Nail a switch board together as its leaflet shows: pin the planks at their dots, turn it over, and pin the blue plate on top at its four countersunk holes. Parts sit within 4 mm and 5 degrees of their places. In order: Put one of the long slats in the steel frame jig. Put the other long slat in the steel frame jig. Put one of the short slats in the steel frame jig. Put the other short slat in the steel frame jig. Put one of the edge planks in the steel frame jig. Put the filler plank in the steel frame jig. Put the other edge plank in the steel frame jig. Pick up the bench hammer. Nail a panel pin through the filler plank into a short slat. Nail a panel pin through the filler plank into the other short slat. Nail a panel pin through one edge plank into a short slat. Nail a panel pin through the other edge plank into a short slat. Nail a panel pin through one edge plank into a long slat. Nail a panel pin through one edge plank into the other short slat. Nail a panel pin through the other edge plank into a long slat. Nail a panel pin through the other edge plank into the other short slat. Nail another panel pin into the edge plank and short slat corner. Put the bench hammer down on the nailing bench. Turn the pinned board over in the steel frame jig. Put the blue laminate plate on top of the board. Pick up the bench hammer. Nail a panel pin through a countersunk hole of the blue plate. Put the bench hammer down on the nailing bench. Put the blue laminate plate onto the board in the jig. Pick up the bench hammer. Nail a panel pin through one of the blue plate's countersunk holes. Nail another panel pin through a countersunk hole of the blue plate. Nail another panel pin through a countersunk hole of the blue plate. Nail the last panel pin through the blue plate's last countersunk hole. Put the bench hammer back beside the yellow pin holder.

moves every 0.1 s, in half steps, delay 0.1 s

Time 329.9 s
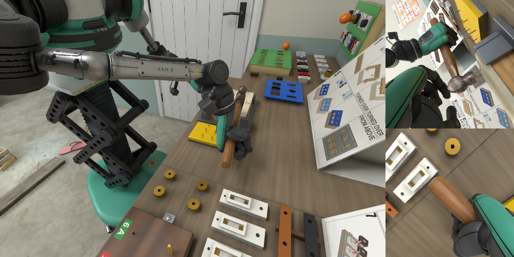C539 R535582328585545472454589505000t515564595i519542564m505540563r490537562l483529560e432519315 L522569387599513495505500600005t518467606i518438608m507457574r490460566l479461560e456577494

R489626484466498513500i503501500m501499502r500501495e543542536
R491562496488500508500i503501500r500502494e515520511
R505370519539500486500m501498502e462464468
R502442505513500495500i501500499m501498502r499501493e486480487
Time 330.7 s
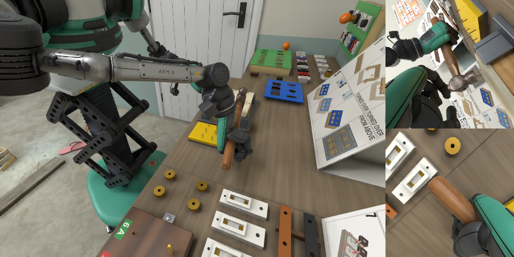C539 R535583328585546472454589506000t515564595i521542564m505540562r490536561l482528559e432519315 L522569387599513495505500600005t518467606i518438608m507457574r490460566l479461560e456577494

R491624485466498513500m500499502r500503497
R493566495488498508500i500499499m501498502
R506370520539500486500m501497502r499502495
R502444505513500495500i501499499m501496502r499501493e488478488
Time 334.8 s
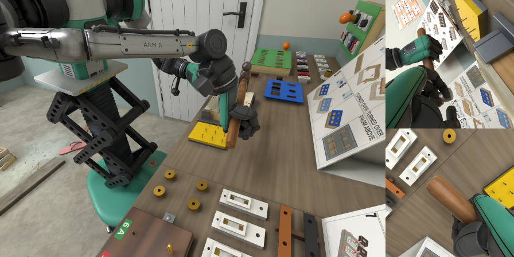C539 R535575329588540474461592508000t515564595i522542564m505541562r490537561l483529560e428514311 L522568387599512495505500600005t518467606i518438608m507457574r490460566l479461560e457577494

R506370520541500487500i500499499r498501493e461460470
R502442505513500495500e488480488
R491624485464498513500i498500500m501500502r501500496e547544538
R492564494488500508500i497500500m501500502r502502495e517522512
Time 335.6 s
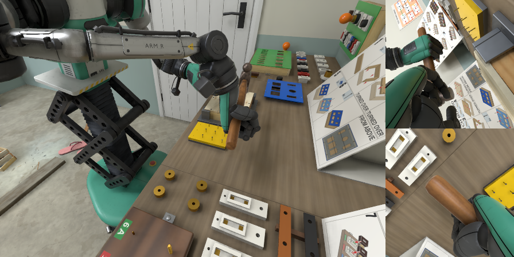C539 R536576329587541474460591509000t515564595i519542564m506541562r492536561l483529559e428514311 L522568387599512495505500600005t518467606i518438608m507457574r490460566l479461560e457577494

R505370519539500486500i502500500m500499502r498502498e460460467
R502444505513500495500i502500500m499500502r498503497e486480487
R493622486465498511500i503499500m499498502r498503497e544542539
R491564496490498509500r498502496e517522512
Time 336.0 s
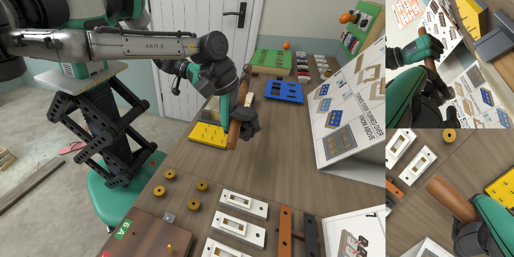C539 R536576329588540474460591509000t515564595i521542564m505541562r490536561l483529560e428514311 L522568387599512495505500600005t518467606i518438608m507457574r490460566l479461560e457577494

R505368519539500486500i501499499m500496502r498502494e459460465
R502442505513500495500i499499499r498501493e489480486
R493626486464498513500i497499499m501496502r499501492e546544540
R493562497488500508500i498500500m501500502r501501496e516520514
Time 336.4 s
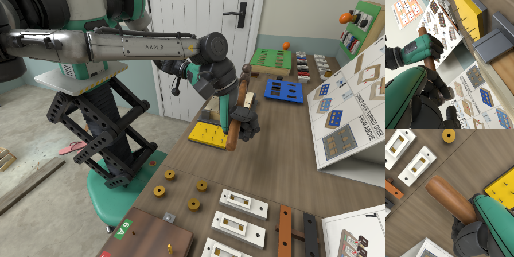C539 R536576329587541474460591509000t515564595i521542564m505540563r489537561l482528559e429514311 L522568387599512495505500600005t518467606i518438608m507457574r490460566l479461560e457577494

R505366519539500486500i499501499m501499501r502502495e458460466
R502444505513500495500m502499502r503502495e486480487
R494626484465498511500i500501499m502497502r502502493e546544540
R493564497489500506500i501501499m502496502r501501493
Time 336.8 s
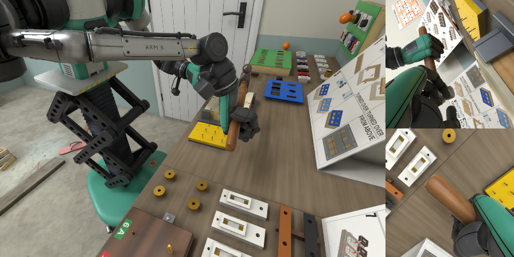C539 R536577329588541474460591509000t515564595i520542564m506541562r492536561l483529559e429514311 L522568387599512495505500600005t518467606i518438608m507457574r490460566l479461560e457577494

R504368521539500486500i502500499m501496502r498501493
R501442507513500495500
R494624484464498513500i500499500m499499502r497502497e548542541
R493566495488498508500i499499500r496503498e519516512
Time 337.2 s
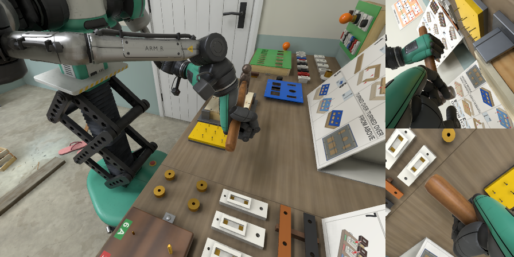C539 R536577329588540474461592509000t515564595i521542564m506540562r492535560l483529559e428515311 L522568387599512495505500600005t518467606i518438608m507457574r490460566l479461560e457577494

R505368519539500486500i498498500
R500442504513500495500m500498502r497503497
R494622484464498513500i499499499m500496502r498502494
R493564497488500508500m501496502r500501493e519518512
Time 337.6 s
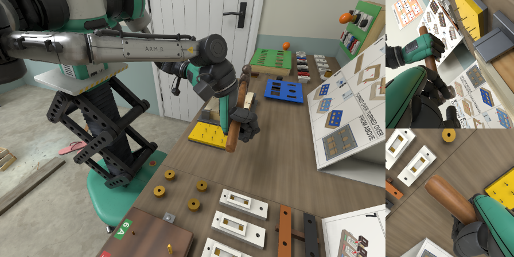C539 R536577329588540474461592509000t515564595i520541564m505541563r489537562l482528560e428514311 L522568387599512495505500600005t518467606i518438608m507457574r490460566l479461560e457577494

R504368521539500486500i501501500m501500501r502500497e462454468
R502440505513500495500i502501499m501500501r503501495e488474488
R494620484466498513500i503502499r503502493e548542541
R491564496490500509500m501498502r503502492e519522512
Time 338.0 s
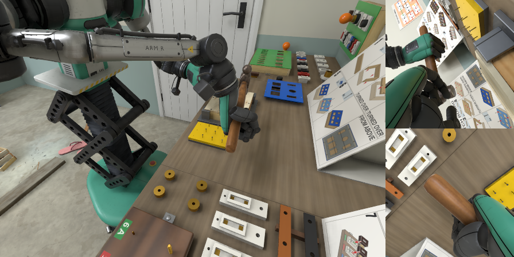C539 R536577329588540474461592509000t515564595i521542564m505541562r491537561l483528559e428514312 L522568387599512495505500600005t518467606i518438608m507457574r490460566l479461560e457576494

R505368519539500486500i501500499m501497502r501501492e459460465
R502440505511500494500i500499498m501496502r498501492e486478487
R493624486464498513500i498498498m501496501r496500492e548546541
R493562497488498508500i498499500m500499502r496503497e517520512
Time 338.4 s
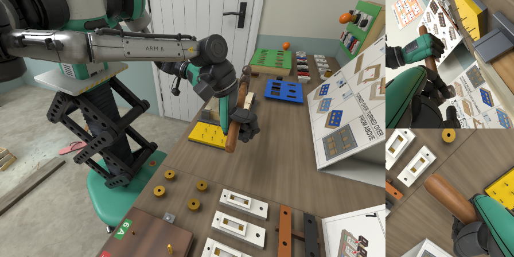C539 R536577329588540473460591509000t515564595i522543563m506540562r492536560l484529559e429514311 L522568387599512495505500600005t518467606i518438608m507457574r490460566l479461560e457577494

R504350521546500485500i497499500r496503498e453456462
R501326522547500483500m500499502r496504499
R503438514518498495500i499499500m500497502r498503497
R537514520504496502500i501499499m500496502r499502495
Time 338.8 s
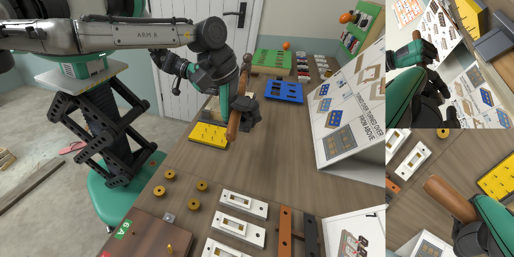C539 R536563331590539479465591521000t515564595i519542564m505541563r489537562l482529560e426512310 L523568387599512495505500600005t518467606i518438608m507457574r490460566l479461560e457577494

R588490538510496498500i503500499m501496501r501501493
R607472551517494496500
R598472551517494496500
R573472543515496496500
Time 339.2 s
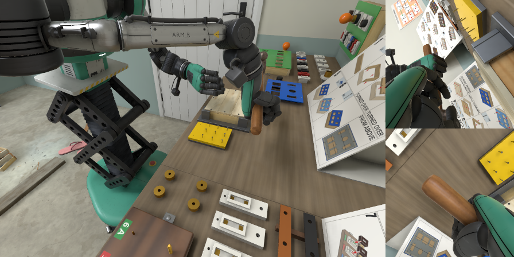C539 R552563338591539484465591523000t515564595i521542564m505541562r490537561l482529560e437514319 L523569387599513495505500600005t518467606i518438608m507457574r490460566l479461560e456577494

R550478531514496497500
R526488516510498498500
hold
hold
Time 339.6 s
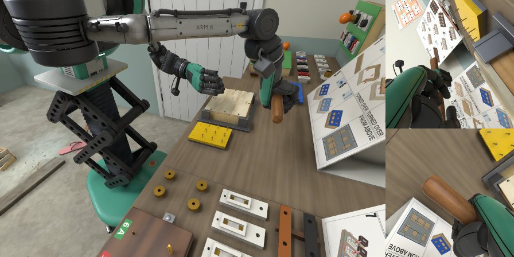C539 R562560344592538487466590526000t515564595i521542564m505541562r490537561l482529560e446515329 L523569387599512495505500600005t518467606i518438608m507457574r490460566l479461560e456577494

hold
hold
R467506486501502503500
R434518471496504505500
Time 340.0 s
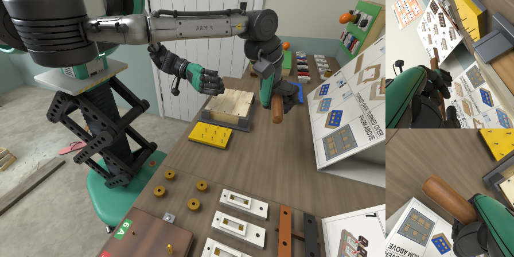C539 R561560344592537487467591526000t515564595i521542564m505541562r490537561l482529560e446515329 L523569387599512495505500600005t518467606i518438608m507457574r490460566l479461560e456577494

R406528455493504506500e436492426
R398530453493504506500
R407526457493506506500
R428516471
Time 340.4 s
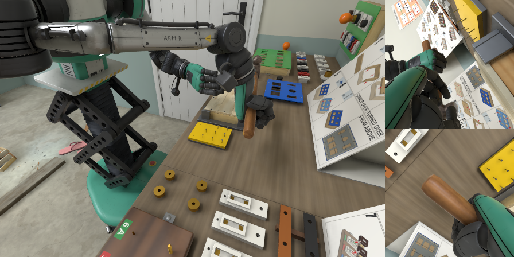C539 R543566335590539481465592520000t515564595i521542564m505541562r490537561l482529560e435514316 L523569387599512494506500600005t518467606i518438608m507457574r490460566l479461560e456577494

R459480489508504501500
R483472499513502501500
R497588486478502510500
R498700471447500521500e568560554
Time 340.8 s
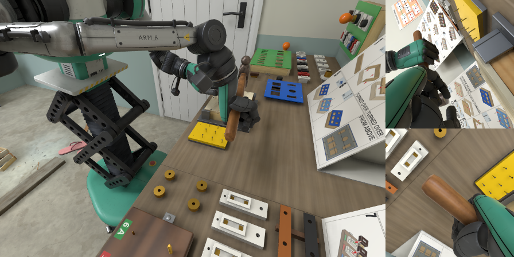C539 R536565332590539479465592520000t515564595i521542564m505541562r490537561l482529559e427513310 L523568387599512495505500600005t518467606i518438608m507457574r490460566l479461560e456577494

R496572494485500509500i499500500m500499502r500502497
R502362520541500487500i498500500m500498502r500502496
R499438506513500495500i497500499r500502495
R494620484466498513500m501496502r500501493e547540542
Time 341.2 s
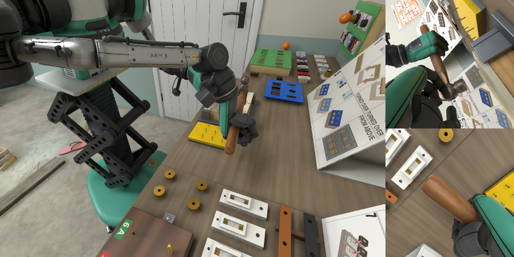C539 R537569331589539477464592517000t515564595i520542564m505541563r490538562l483529560e429515312 L523569387599513495506500600005t518467606i518438608m507457574r490460566l479461560e457577494

R495566498490500509500i499499499r500501492e518516514
R507368518539500486500i501499499r499501492e459454465
R502442505513500495500e487480485
R494620484464498513500i502500500m500499502r499502497e545544542
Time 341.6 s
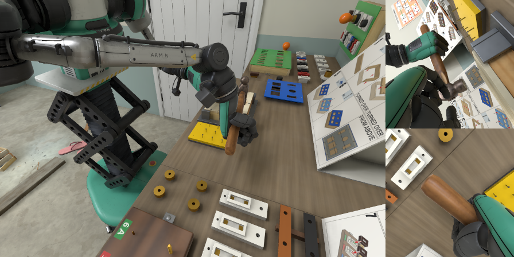C539 R537569331589539477464592517000t515564595i520542563m505540562r491537561l483529559e429515312 L524569387599513495505500600005t518467606i518438608m507457574r490460566l479461560e457577494

R493562497488500508500i503501500e516520514
R504368521539500486500m500498502r498503497e459458465
R500442504514500493500e485480485
R494620484467498512500i500500499m501496502r499501493e546544540
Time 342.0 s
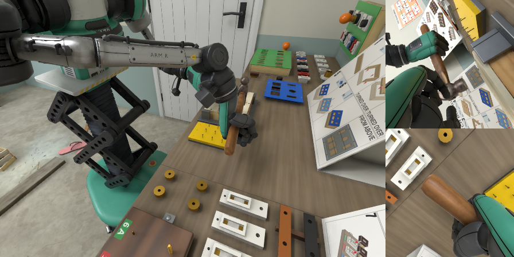C539 R537570331589540477464592517000t515564595i522543564m505541563r490538562l482529560e429515312 L523569387599513495505500600005t518467606i518438608m507457574r490460566l479461560e457577494

R493560495488498508500i499499499r499501492e518520514
R505350524544500484500i498499500m500499502r500500497e455456463
R503324523i498499499m500500501r501502495
R503438514518498495500i498499499m500498501r501502494
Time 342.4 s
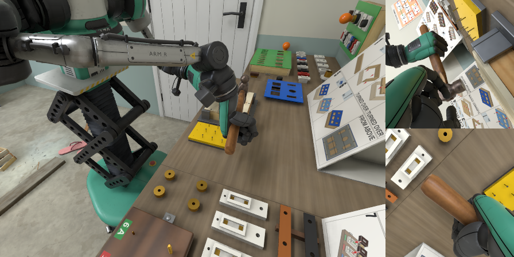C539 R537567332589539478465591520000t515564595i520542564m505541562r490537561l482529560e429515312 L524569387599513495505500600005t518467606i518438608m507457574r490460566l479461560e456577494

R538512519505496502500m501497502r501501493
R588490534512494497500i500499499m501496502r500501492
R604472546517494496500i501499499m501496501
R594470545517496496500i502499499r499501492
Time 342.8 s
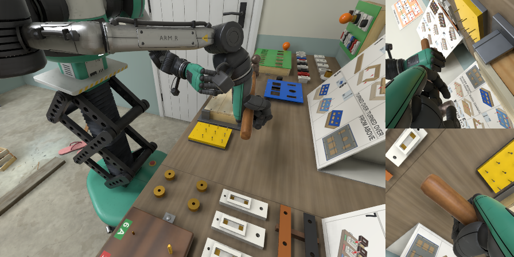C539 R547565337590539483465591523000t515564595i520542564m505541562r491537561l483529559e433513315 L523569387599512495505500600005t518467606i518438608m507457574r490460566l479461560e456577494

R571472538515496496500
R550478526512496497500
R525488513510498498500
hold
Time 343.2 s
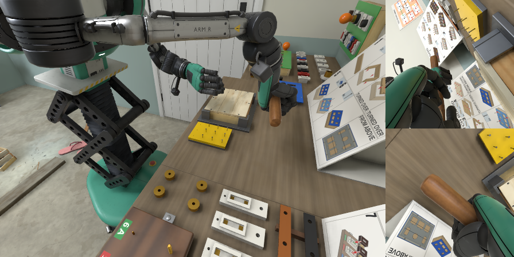C539 R561561343592538488466590527000t515564595i521542564m505541562r490537561l483529559e445515328 L523568387599512495505500600005t518467606i518438608m507457574r490460566l479461560e456577494

hold
hold
R485498504502502501500 L485502478t500499500i500502500
R469500506498504504500 L470508454t500499499i500502499r500500499l500500499e495516456
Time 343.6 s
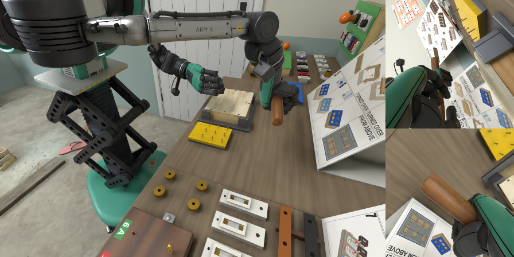C539 R561561343592538488467590528000t515564595i521542564m505541562r490537561l483529559e446515329 L523569387599512495505500600005t518467606i518438608m507457574r490460566l479461560e456577494

R450504511494506504500 L453512427t500499500i500502500r500499500l500499500
R438504512491508505500e475480467 L444516412t500499499i500502499l500500499
R429506517490508507500 L441516406m500500498r500500498l500500498
R427506518490510507500 L440518408t500501500i500501500m500500501r500501500l500501500
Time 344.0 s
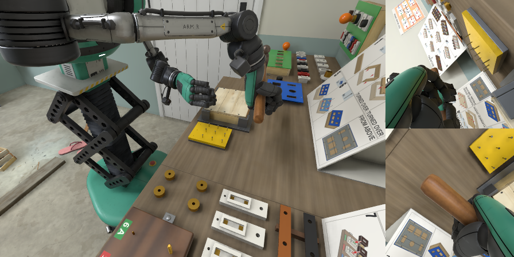C539 R552562345590538480466591522000t515564595i521542564m505541562r490537561l483529559e442513323 L514572372599512495505500600002t518466606i518440607m507457574r490459566l479461559e453581482

R429508517490510507500 L445534417501500503500t500499500i500501500m500500499r500500499l500500499
R435506515491510505500 L454552430t500500501i500499501m500500502r500500501l500500501
R444504513491508505500 L471570457
R453504512494506504500 L488574482
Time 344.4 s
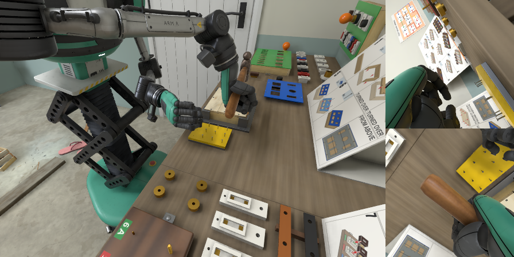C539 R538564348587539471464592515000t515564595i521542564m505541562r490537561l483529559e437510319 L503580356599513495505499600002t518466606i518441608m507457574r490460565l479461559e446583466

R466502509497504503500 L498562499
R473502506499504502500 L499544502
R485500504 L499524502
Re501492503
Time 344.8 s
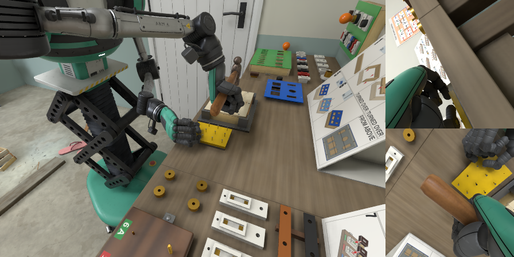C539 R531565350586538466463592511000t515564595i521542564m505541562r490537561l483529559e436509317 L503591355599513495505500600002t518466606i518440608m507457575r490460566l478461559e444583465

hold
hold
hold
hold
hold
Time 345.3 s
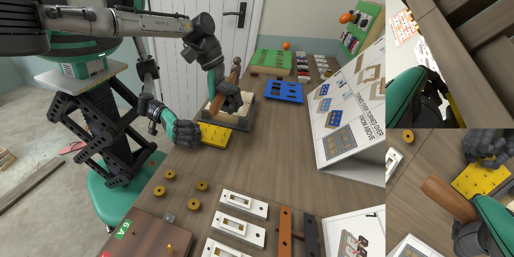C539 R531565350586538466463592511000t515564595i521542564m505541562r490537561l483529559e436508318 L503592355599513495505500600002t518466606i518440608m507457575r490460566l478461559e444583465

R498498499
R498498499506500501500
hold
hold
L503500497
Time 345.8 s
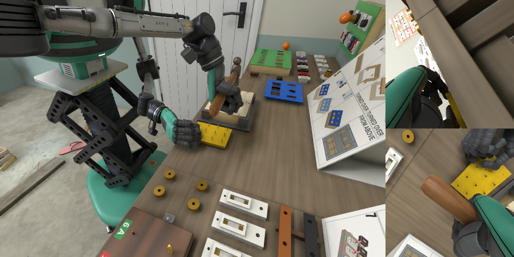C539 R531565350586539466463592511000t515564595i521542564m505541562r490537561l483529559e436508318 L503592355599513495505500600002t518466606i518440608m507457575r490460566l478461559e444583465

L506500496
L508500497
L507502499
hold
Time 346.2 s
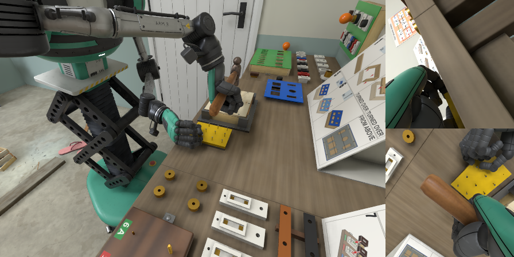C539 R531565350586539466463592511000t515564595i521542564m505541562r490537561l483529559e436508318 L504592355599513495505500600002t518466606i518440608m507457575r490460566l478461559e444583464

hold
hold
Lt500495500i501505500
hold
Li501506500
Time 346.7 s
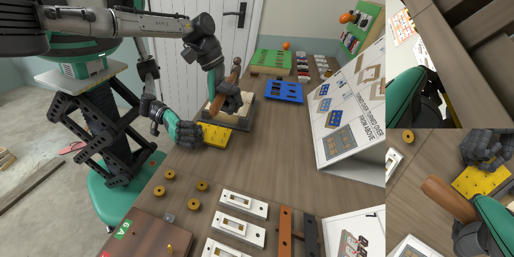C539 R531565350586539466463592511000t515564595i521542564m505541562r490537561l483529559e436508318 L505592354599513495505500600000t518464606i519442608m507457575r490460566l478461559e445583464

Li500505499
Li500504499
Lt500498500
Lt500496500
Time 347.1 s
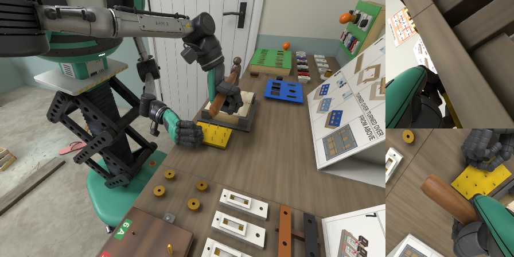C539 R531565350586539466463592511000t515564595i521542564m505541562r490537561l483529559e436508318 L505592354599513495505500600000t518461607i519448608m507457575r490460566l478461559e445583464

Lt500500499
Lt500500499m500500498r500500499l500500499
L500498500t500499499i500502499r500500498
Lm500500497l501499498
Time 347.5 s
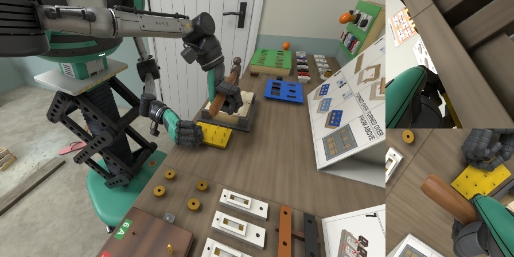C539 R531565350586539466463592511000t515564595i521542564m505541562r490537561l483529559e436508318 L505592355599513495505500600000t518461606i519448608m507457574r490460565l478461559e445583464

Lr500499498
Lm500499498
Ll500500499
L499498502
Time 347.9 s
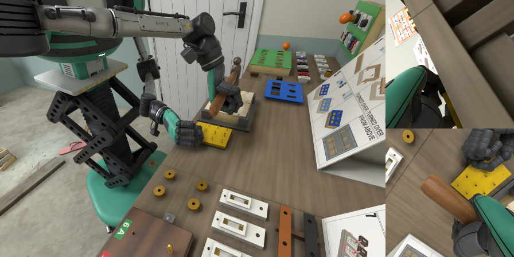C539 R531565350586539466463592511000t515564595i521542564m505541562r490537561l483529559e436508318 L505592354599513495505500600000t518460606i519448608m507456571r490459563l479460557e445583464

hold
hold
hold
R501496503507500499500 L497496501
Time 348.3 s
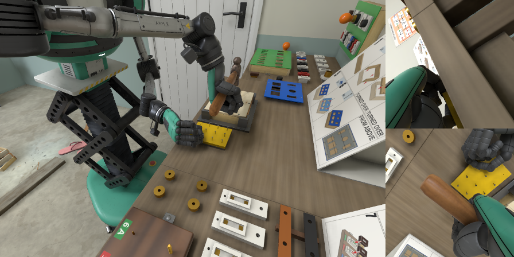C539 R531565350586539466463592511000t515564595i521542564m505541562r490537561l483529559e436508318 L505592355599513495505500600000t518460606i519448608m507456570r490459563l479460556e445583464

R503494503509498500500 L497492501
R507492503512496499500 L497484501
R510490502514496497500 L497474501
R512488503517494496500 L498452504e514498504
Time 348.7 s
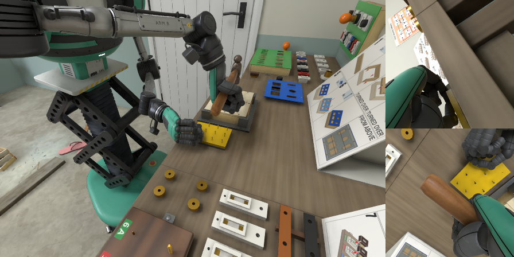C539 R532565350587539469464592513000t515564595i521542564m505541562r490537561l483529559e436509317 L504590355599513495505499600000t518460606i519448608m507456570r490459563l479460556e445583464

R512488503517494496500 L502436510500504500500e521498511
R513488506517492496500 L510442533500514500500
R515486505518492495500 L516460559500526500500
R514486504517494496500 L521480577500532500500
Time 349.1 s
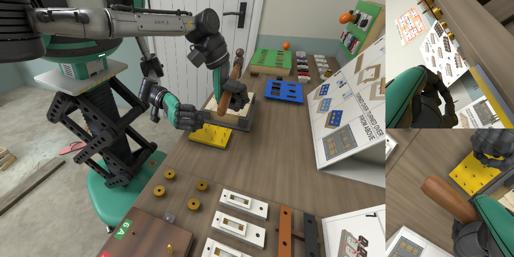C539 R535563351589539476465592519000t515564595i521542564m505541562r490537561l483529559e435509316 L505580359598514489511499599000t518460606i519448608m507456570r490459563l479460556e448583468

R511488505515494496500 L524490580500534500500
R509490504514494497500 L523496578499534502500
R508492501514496497500 L524498574499534502500
R508492501512496499500 L521502566500532500500
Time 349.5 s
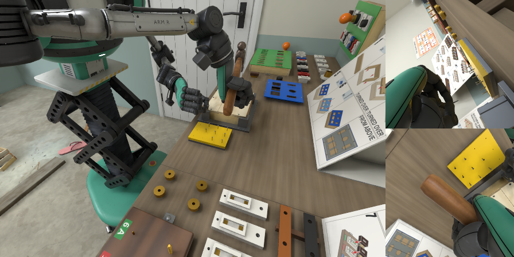C539 R538561352591538482467591524000t515564595i521542564m505541562r490537561l483529559e434510315 L510578373593514466535500594000t518460606i519448608m507456570r490459563l479460556e460576492

R505492502512496499500 L519506556500526500500
R503492503 L513516536500516500500
R502494501509498500500 L506522516
L500518504
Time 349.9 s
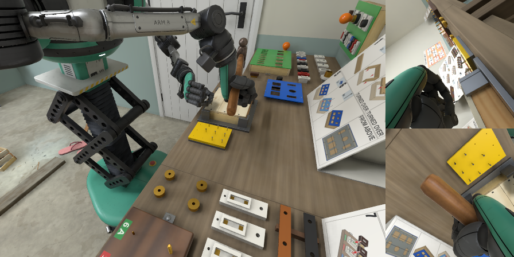C539 R540560352592537485468591527000t515564595i521542564m505541562r490537561l483529559e433511315 L513580382586514452549500587000t518460606i519448608m507456570r490459563l479460556e466565508

hold
hold
hold
L499502497490500509500i501502499
L498506495480500515500m500500499r500500499
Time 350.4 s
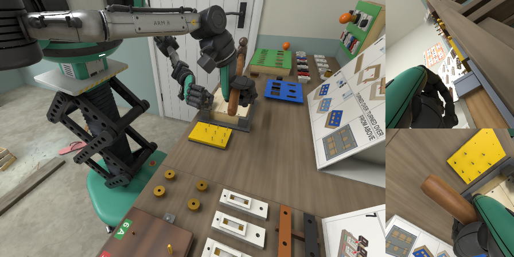C539 R540560352592537486468591527000t515564595i521542564m505541562r490537561l483529559e433511315 L513582383586514452549500587000t518460606i519448608m507456570r490459563l479460556e465566509

L499508497484500512500
L500504500
R499496502 L500502500l500500499
L498504499
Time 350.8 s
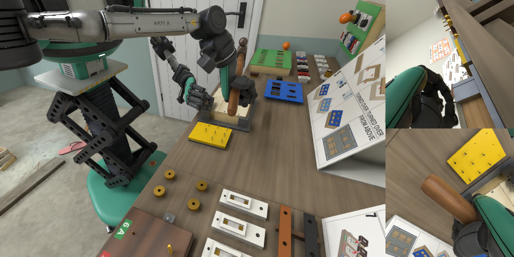C539 R540560352592537486468591527000t515564595i521542564m505541562r490537561l483529559e433511315 L513583382585516450549511587000t518460606i520449608m507456570r491459562l479460556e459570507

L497506501
L499506502
L500506500
L500508500
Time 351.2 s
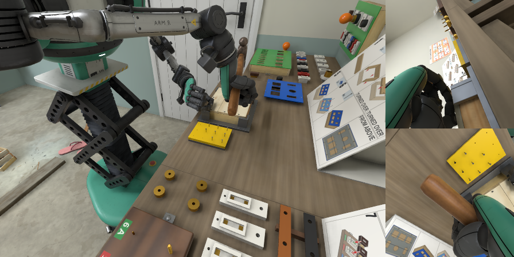C539 R540560352592537486468591527000t515564595i521542564m505541562r490537561l483529559e433511315 L513584382585516450549511587000t517460606i520449608m507456570r491459562l479460555e459570507

L500510500
L500510500
hold
hold
